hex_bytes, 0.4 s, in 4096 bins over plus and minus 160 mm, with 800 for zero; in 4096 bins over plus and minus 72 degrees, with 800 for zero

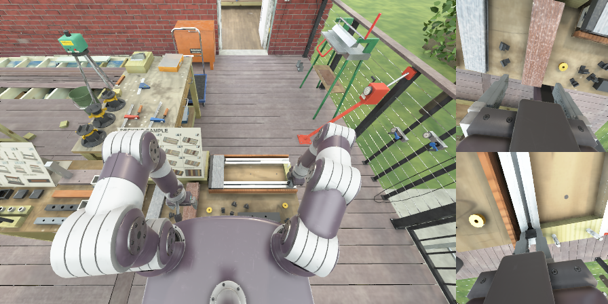R 359 871 393, 1 100 1, 0 -1 100, 19. L -206 779 237, -1 100 0, 100 1 2, 94. Base. Head 0 55. Camera 922, 0 82 57, 100 0 0

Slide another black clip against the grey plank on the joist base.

B978027F1800800800FFF805800802800800800004800800800800800
